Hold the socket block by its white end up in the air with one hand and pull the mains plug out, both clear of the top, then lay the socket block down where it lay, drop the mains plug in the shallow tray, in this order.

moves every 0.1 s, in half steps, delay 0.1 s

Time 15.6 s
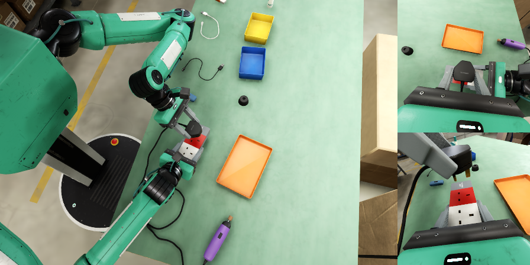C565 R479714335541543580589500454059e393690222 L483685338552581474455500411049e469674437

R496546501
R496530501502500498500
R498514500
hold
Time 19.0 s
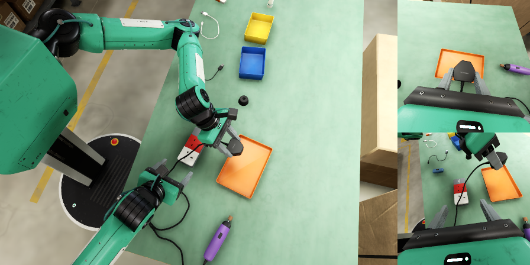C565 R470689307534566566589500454079e389665203 L517691323554579472454500411049e473676426

L545582479
L528584486
L515576491
L507556495e491518496
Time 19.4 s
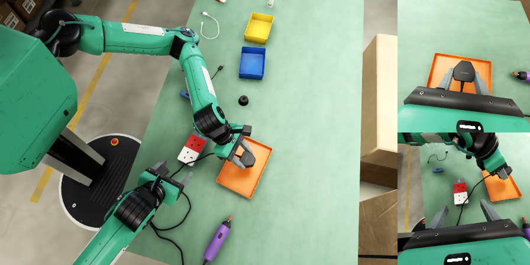C565 R470689307534567566589500454079e389665203 L527708319555578471453500412049e471682423

L504538497500500498500e495510497
L502520498
hold
hold
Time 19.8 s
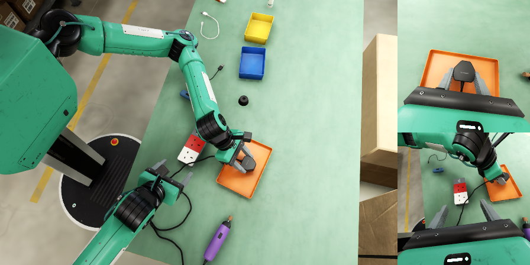C565 R470690307534567566589500454079e388665203 L528715319556578471453500412049e470684422

L496498501500500500529
hold
L498498500
hold
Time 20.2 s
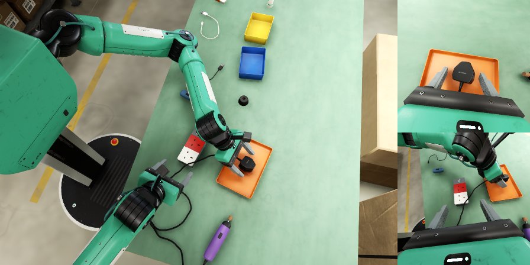C565 R470690307534567566589500454079e389665203 L528716319556578471453500412078e469684422

hold
L498492500
L496480501
L493460504
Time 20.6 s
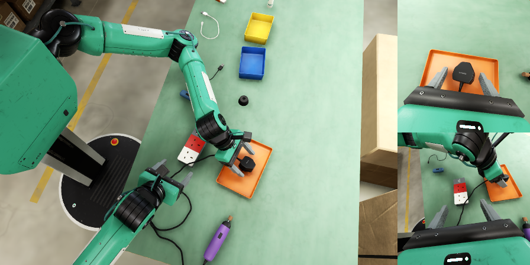C565 R470690307534567566589500454079e389665203 L528715319556578471453500412078e470684422

L489442506
L482424510
L473414516
L467416519
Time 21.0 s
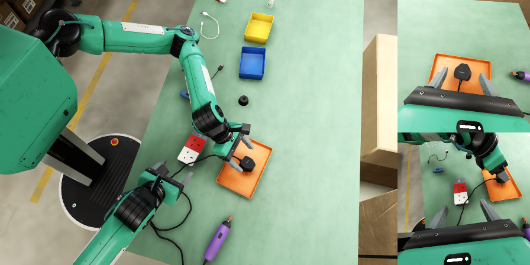C565 R470690307534567567589500454079e389665203 L525702320556578471453500412078e471681423

L467426519
L473444516
L480462510
L487480505
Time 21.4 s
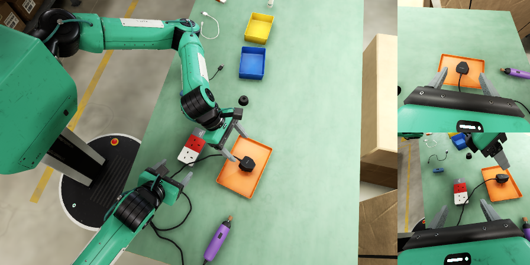C565 R470689307534567566589500454079e389665203 L519688324556578470453500412078e473675426

hold
hold
hold
hold
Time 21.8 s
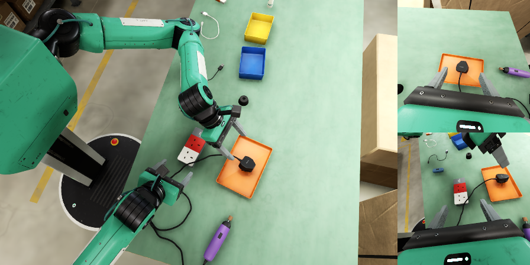C565 R470690307534567566589500454079e389665203 L518687324556578471453500412078e473674426

hold
hold
hold
hold
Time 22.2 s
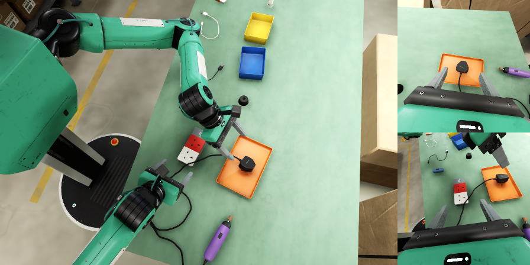C565 R470690307534567566589500454079e389665203 L518687324556578471453500412078e473674426

hold
hold
hold
hold
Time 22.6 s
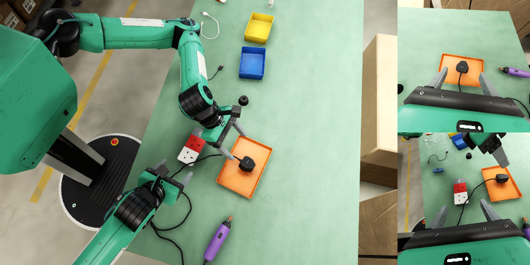C565 R470690307534567566589500454079e389665203 L518687324556578471453500412078e473674426

done
